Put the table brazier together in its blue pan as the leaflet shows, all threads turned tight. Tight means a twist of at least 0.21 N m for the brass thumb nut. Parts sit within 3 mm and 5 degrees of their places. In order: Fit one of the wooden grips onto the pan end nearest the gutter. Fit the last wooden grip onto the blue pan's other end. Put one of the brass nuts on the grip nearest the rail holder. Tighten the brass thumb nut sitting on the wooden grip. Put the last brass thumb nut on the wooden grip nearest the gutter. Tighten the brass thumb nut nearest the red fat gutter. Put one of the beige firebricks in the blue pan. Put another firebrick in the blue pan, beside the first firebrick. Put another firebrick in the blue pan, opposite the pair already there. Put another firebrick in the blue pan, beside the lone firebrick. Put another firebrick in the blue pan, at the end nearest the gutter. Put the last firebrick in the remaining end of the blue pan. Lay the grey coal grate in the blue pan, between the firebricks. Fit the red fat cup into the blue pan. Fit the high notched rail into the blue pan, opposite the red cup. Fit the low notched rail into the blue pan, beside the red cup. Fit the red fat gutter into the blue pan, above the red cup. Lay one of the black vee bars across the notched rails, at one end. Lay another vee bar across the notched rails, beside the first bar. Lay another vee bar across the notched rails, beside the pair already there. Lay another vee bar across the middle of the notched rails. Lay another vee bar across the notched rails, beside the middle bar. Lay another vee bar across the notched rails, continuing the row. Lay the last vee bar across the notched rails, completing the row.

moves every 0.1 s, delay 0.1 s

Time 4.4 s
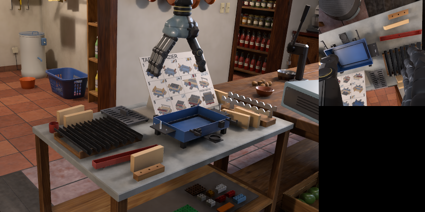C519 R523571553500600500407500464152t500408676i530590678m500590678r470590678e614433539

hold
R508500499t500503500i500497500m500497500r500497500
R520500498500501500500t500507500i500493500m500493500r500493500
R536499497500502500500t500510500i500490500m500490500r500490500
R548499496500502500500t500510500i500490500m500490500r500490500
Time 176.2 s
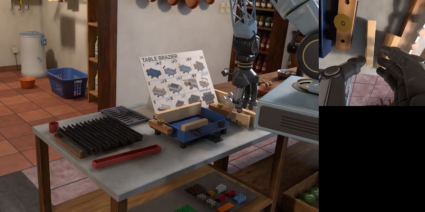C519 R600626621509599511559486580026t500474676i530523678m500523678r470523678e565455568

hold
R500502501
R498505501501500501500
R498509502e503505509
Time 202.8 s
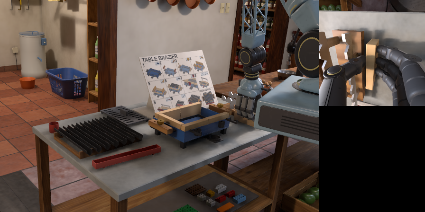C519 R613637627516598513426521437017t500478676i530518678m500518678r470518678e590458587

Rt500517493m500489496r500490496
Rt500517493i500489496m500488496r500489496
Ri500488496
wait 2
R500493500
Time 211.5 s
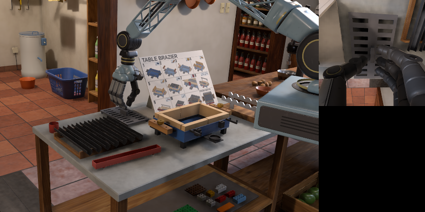C519 R471632632496600496424495435020t500478676i530521679m500521678r470521678e543489581

hold
R499503499
R498507498500499501500
R498515498
R499520499
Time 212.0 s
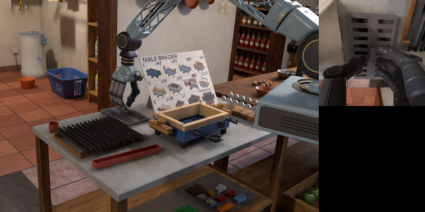C519 R470633632496600496425494435020t500478676i530521679m500521678r470521678e543490581

R500519499
R500514499
R500506500
hold
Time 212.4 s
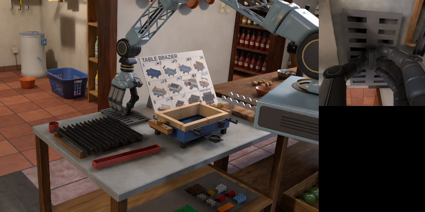C519 R470640632496600496425494434020t500478676i530521679m500521678r470521678e542494582

Rt500499500
Rt500503500i500495500m500496500r500496500
Rt500505500i500494500m500494500r500494500
Ri500494500
Rt500505500i500494499m500494499r500494499
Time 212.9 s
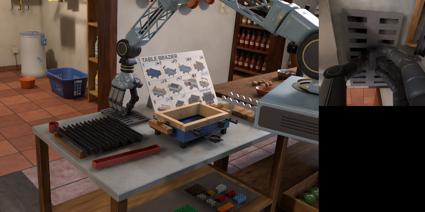C519 R470641632496600496425494434017t500479676i530519679m500519678r470519678e541494582

Rt500505500i500494499m500494499r500494499
Rt500499500i500494500m500499500r500495500
R500502498i500499500r500496500
Rt500505499i500498499m500497499r500499500
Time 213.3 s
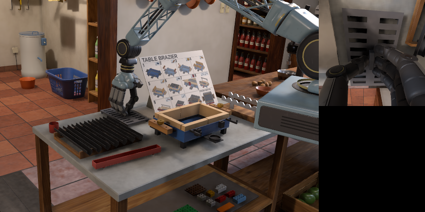C519 R470640632496600496425494434009t500482676i530513679m500515679r470512678e541494582

R501502500t500514495i500494497m500492497r500496498
Rt500522490i500490495m500488495r500492496
Rt500523489i500489495m500487495r500490495
Ri500488495
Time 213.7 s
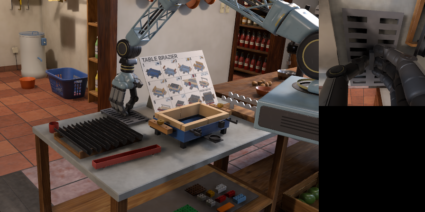C519 R470641632496600496425494434006t500484675i530511678m500514678r470511678e541494582

R500501499m500487495
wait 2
R500494499500501500500
R500485499500502500500
R500471498500505500500
R502459496500509500500
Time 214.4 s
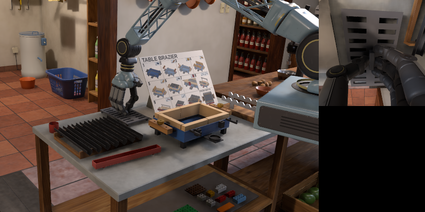C519 R470638631496600496424494436006t500484675i530511678m500514678r470510677e542493582

R505449490500514500500e507461478
R509446481500519500500
R514451469500524500500
R519462459499527500500
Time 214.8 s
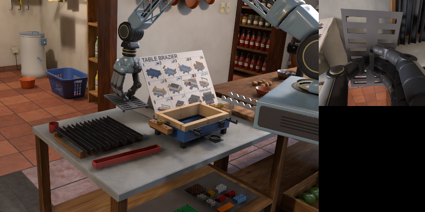C519 R472619626494600498412494454006t500484675i530511678m500514678r470510677e545479574

R522476452499528500500
R524486450500527500500
R530494449500527500500
R536497453499528500500
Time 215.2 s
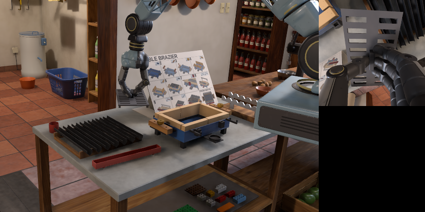C519 R481611607493600500401493491006t500484675i530511678m500514678r470511677e548461558

R544497462499529500500
R550497471499529500500
R555497481500527500500
R558498490500525500500
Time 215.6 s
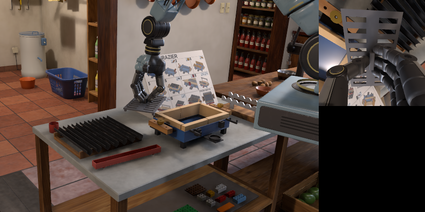C519 R498611592492600503405492531006t500484675i530511678m500514678r470511677e553450545

R558497499500523499500
R559497505499521499500e518487497
R558498508500518499500
R558498509500515500500
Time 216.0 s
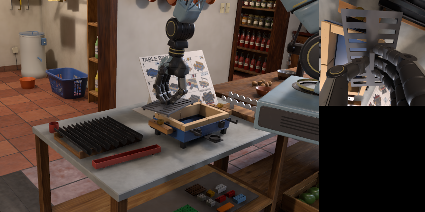C519 R522611591493600505420492559006t500484675i530511678m500514678r470511677e561443541

R553500508500513500500
R546501508500512500500
R529508505500510499500
R514511502500507499500
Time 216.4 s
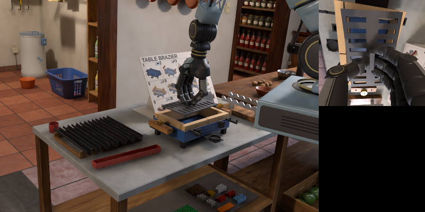C519 R540612593493600506431491571006t500484675i530511678m500514678r470510677e570439545

R503509500500504499500
hold
hold
R500497500t500521490m500486494
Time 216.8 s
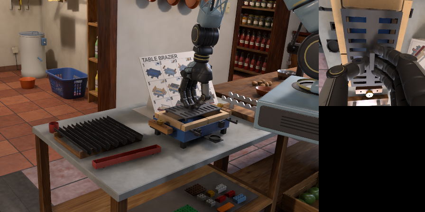C519 R544616594495600507436492576006t500484675i530511678m500514678r470510677e568441548

hold
hold
R499497500499501500500
R499501500
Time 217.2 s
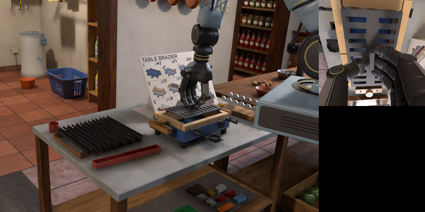C519 R544616594495600507436492576006t500484675i530511678m500514678r470510677e568441548

R499508500
R500515500
R500518500
R501518500
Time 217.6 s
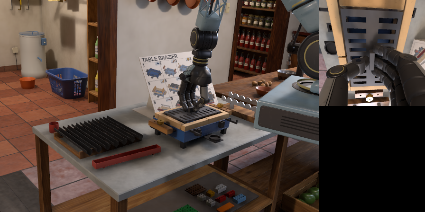C519 R543621594495600506436492577006t500484675i530511678m500514678r470510677e567444551

R501518499
R501516499
R500514499
R500511500500500500500
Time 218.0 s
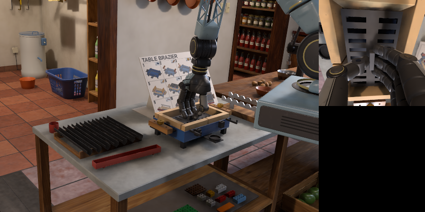C519 R543629594495600506436492577006t500484675i530511678m500514678r470510677e564449558

R500508500
R500504500
R500500500
R501498499
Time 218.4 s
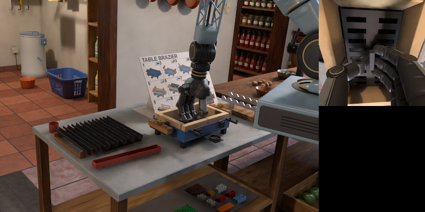C519 R543632594495600506436493577006t500484675i530511678m500514678r470510677e562452562

hold
hold
R500501500t500516494i500492497m500489496r500493497
Rt500505498i500497499m500496499r500497499
Rt500499500i500501500m500501500r500501500
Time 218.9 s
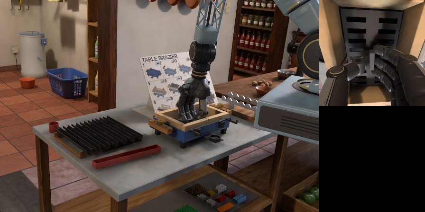C519 R543632594495600506436493577006t500484675i530511678m500514678r470511677e563452562

hold
Rt500499500i500501500m500501500r500501500
Rt500499500i500501500m500501500r500501500
Rt500497500i500503500m500503500r500503500
Rt500496500i500504499r500504499
Rt500496500i500503499
Rt500496501i500501500r500501500
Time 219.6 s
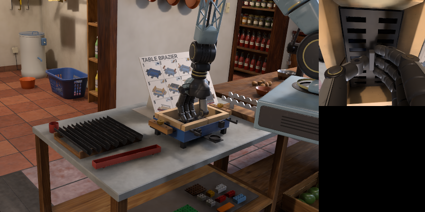C519 R543632594495600506436492577013t500481675i530515678m500518679r470515677e563452562

Rt500496501
hold
Rt500496501
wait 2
R501492499
R500482499500501500500
R494471499500504500500t500500501i500502500r500502500
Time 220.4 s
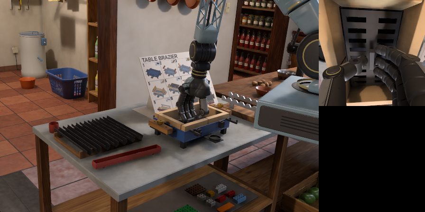C519 R543632594495600506436493577017t500478675i530516678m500518679r470515677e563452561

R486468499500507499500t500499500i500505500m500503499r500505500
R469470497500509499500t500496500i500508500m500506499r500508500e488488459
R454476495500511499500t500492500i500510500m500509500r500511501e483495465
R444485494500511499500t500490500i500511500m500511500r500512501
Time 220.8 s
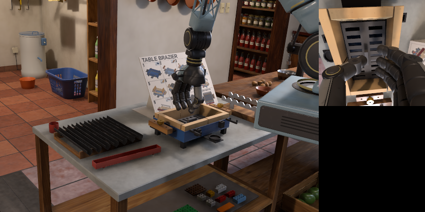C519 R535618593496600506444493583023t500476676i530521678m500522678r470521677e562445548

R440493494499511500500t500489500i500512500m500511500r500512500
R438498493499511500500m500508500r500508500
R439499494500512500500
R438500493500512500500
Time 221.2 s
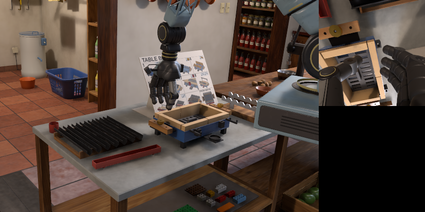C519 R511615591498600505458494591045t500465676i530534678m500533678r470533678e550448537

R438501493500513500500
R439501494500513500500
R440501494500514501500
R439500493500514501500
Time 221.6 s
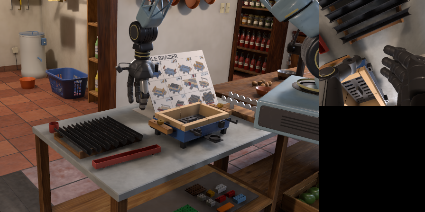C519 R486615590500600505476495597047t500464676i530535678m500534678r470534678e536458528

R440500494500514501500
R439500494500513501500
R440500495500513501500
R440500494499513501500
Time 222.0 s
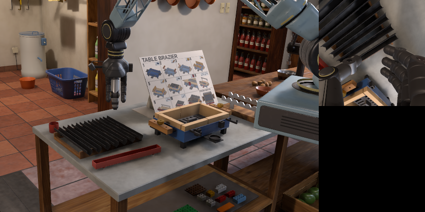C519 R465615588500600505493495600047t500463676i530535678m500534678r470534678e524470522

R440501495499514501500
R439501494500513501500
R440501494500512501500
R442501494500510501500
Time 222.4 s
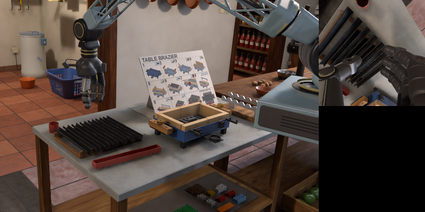C519 R437615586501600504514496599047t500463676i530535678m500534678r470534678e514486520

R444502496500509501500
R450505496500508501500
R456509497499508502500
R461511497499508502500
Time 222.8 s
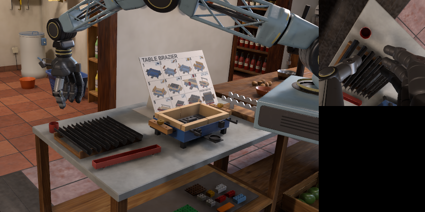C519 R415617584502600504526496596047t500463676i530535678m500534678r470534678e506505523

R471521499500509502500
R481534499500510501500
R492536500499507501500
R497528501499504501500
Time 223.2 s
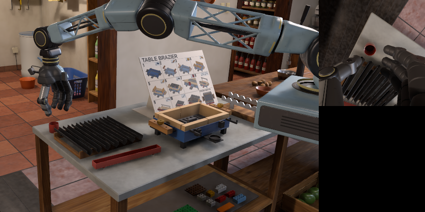C519 R405626583502600503539496592047t500463676i530535678m500534678r470534678e503525529

R500514502
R500506500
hold
hold
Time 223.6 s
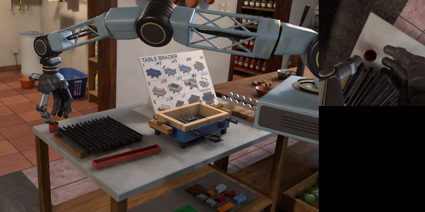C519 R404632583502600502540497591047t500463676i530535678m500534678r470534678e503532532

hold
R500503499
R500507498501499501500
R500514498
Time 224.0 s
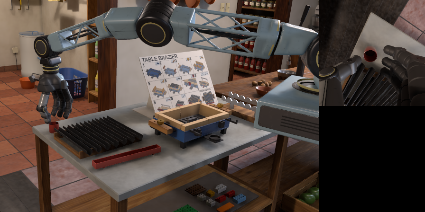C519 R404633583501600502540497591047t500463676i530535678m500534678r470534678e503532531

R500518498500499500500t500502500i500498500m500498500r500499500
R501519500t500505500i500495500m500495500r500495500
R500513501
R500506500t500505500i500495500m500495500r500495500
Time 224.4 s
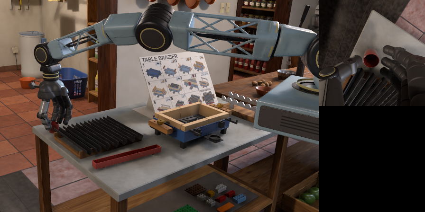C519 R404640583501600503539497592042t500466676i530532678m500531678r470532678e502536531

Rt500502500i500499500m500499500r500499500
Rt500508498i500496499m500496499r500496499
R500499500t500502500i500498500m500498500r500498500
Rt500503499
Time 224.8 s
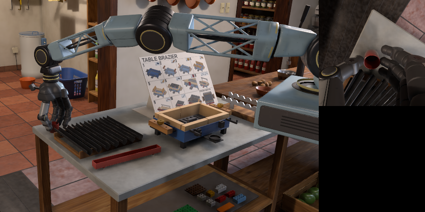C519 R404641583501600503539497592035t500471675i530528678m500528678r470528678e502537532

Rt500506499i500497500m500495499r500497500
R500499500t500508497i500496499m500494498r500497499
R500492500t500507498i500497499
R501484500500501500500t500505499m500494499r500498500
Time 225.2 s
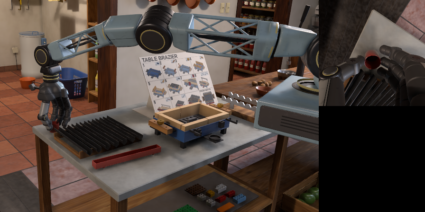C519 R404641583501600503539497592033t500472675i530526678m500529678r470525677e502537532

R503473500500503500500t500503500m500494499r500499500e501477491
R507466499500504500500t500502500m500495499e500469486
R514457499500506500500t500501500i500501500r500501500e502456478
R524453499500508499500t500501500i500502501m500496499r500502501
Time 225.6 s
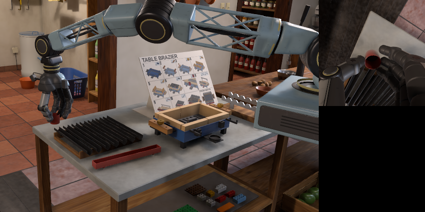C519 R406629583501600503543497590034t500472675i530524677m500529678r470524677e502529529

R534457499500509499500t500500501
R541465499501509499500i500502501r500502501
R549474498500509499500t500499500m500497499
R554480497500509499500
